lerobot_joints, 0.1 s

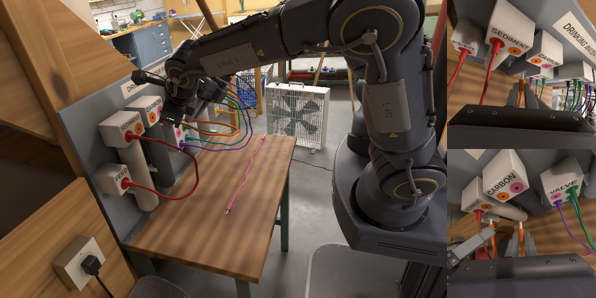R joints -27 37 13 85 -43 34 75, 565 100 303, 56 36 -75, -10 -87 -49, 12. L joints 10 19 18 91 -5 36 14, 589 174 327, 57 -37 -74, 6 -87 48, 12. Torso joints 464. Base. Camera 211 716 613, 35 -78 -52, -94 -33 -12
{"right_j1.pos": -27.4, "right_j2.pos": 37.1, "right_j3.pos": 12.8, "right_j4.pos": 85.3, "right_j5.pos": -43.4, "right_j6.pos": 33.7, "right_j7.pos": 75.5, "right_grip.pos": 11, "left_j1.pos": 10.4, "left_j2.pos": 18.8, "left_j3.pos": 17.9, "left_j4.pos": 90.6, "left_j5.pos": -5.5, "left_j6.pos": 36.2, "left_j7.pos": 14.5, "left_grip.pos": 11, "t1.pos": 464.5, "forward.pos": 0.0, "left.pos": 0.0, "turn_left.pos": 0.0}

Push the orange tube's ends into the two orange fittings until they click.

{"right_j1.pos": -25.3, "right_j2.pos": 42.4, "right_j3.pos": 16.1, "right_j4.pos": 76.1, "right_j5.pos": -43.2, "right_j6.pos": 35.0, "right_j7.pos": 68.9, "right_grip.pos": 0, "left_j1.pos": 17.1, "left_j2.pos": 21.9, "left_j3.pos": 21.5, "left_j4.pos": 86.9, "left_j5.pos": 0.0, "left_j6.pos": 37.4, "left_j7.pos": 3.6, "left_grip.pos": 0, "t1.pos": 464.5, "forward.pos": 0.2, "left.pos": 0.0, "turn_left.pos": 0.0}
